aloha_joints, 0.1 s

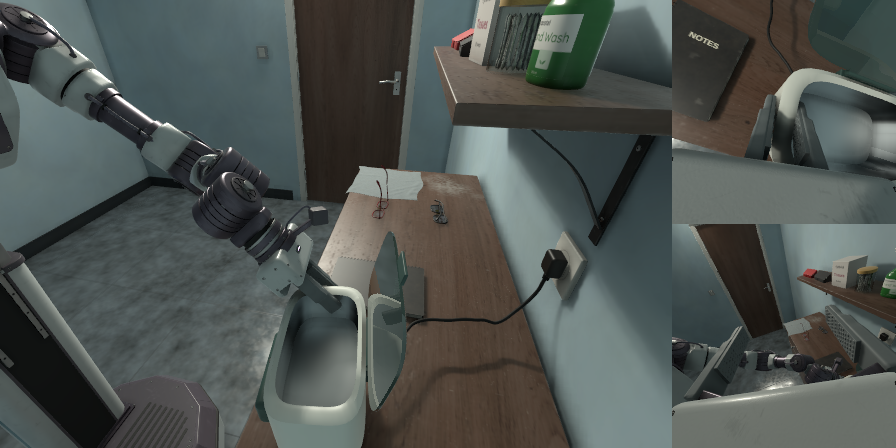R joints 72 39 -11 125 -67 13 -74, 450 -49 608, 25 97 -7, 97 -25 4, 104. L joints 45 12 -43 85 -36 -77 -92, 688 64 128, 68 5 -73, 16 -98 8, 21. Torso joints 831. Camera 772 -283 504, -20 82 -54, 97 23 -1
[0.778, 0.202, -0.752, 1.475, -0.624, -1.351, -1.604, 0.20, 1.253, 0.679, -0.188, 2.186, -1.166, 0.230, -1.297, 1.00, 0.831]

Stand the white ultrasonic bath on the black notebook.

[0.771, 0.206, -0.739, 1.494, -0.621, -1.347, -1.594, 0.00, 1.252, 0.679, -0.188, 2.188, -1.166, 0.229, -1.296, 1.00, 0.831]
